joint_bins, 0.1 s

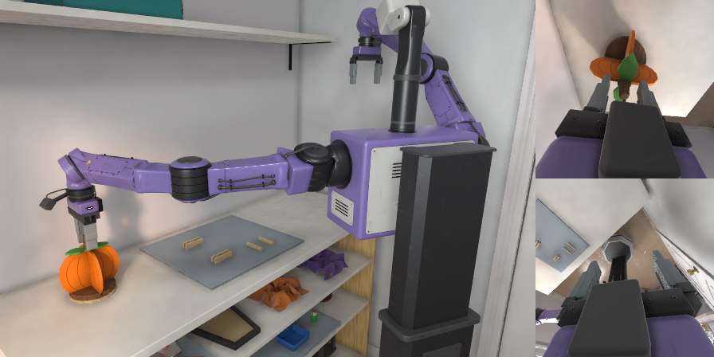R joints 147 0 13 33 57 -154 73, 539 -199 555, 0 0 -100, 0 -100 0, 94. L joints 114 94 68 50 -57 -109 -75, 305 791 151, 1 0 -100, -91 -41 -1, 50. Torso joints 771. Base. Camera -780 662 599, 91 -32 -27, -34 -94 0

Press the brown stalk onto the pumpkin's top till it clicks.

128 128 128 129 128 129 127 255 131 129 133 129 127 120 132 135 128 128 128 128
